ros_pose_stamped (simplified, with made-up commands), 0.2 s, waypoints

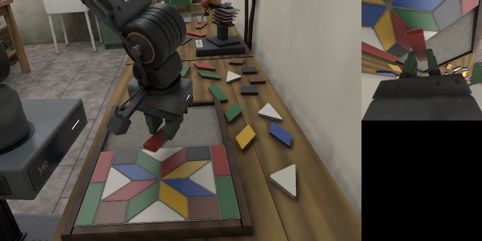R 441 -38 68, -5 27 -96, -94 31 14, 25. Camera 541 -528 365, -12 86 -50, 99 10 -6
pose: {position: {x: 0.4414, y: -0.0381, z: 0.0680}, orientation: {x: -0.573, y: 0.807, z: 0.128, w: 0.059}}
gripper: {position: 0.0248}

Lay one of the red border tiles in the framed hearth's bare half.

pose: {position: {x: 0.3916, y: -0.0144, z: 0.0678}, orientation: {x: -0.627, y: 0.761, z: 0.159, w: 0.045}}
gripper: {position: 0.0189}
